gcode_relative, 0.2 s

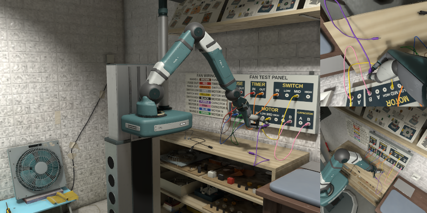R 322 525 161, 68 68 -27, -47 11 -88, 0, tips 15 37 125, 16 59 126, 7 44 64. Base. Camera 1095 -803 457, -76 63 -14, 64 77 -1

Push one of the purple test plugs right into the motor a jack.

G91 G1 X5.8 Y22.2 Z9.5 A-2.9 B-3.3 C4.7 S0.4
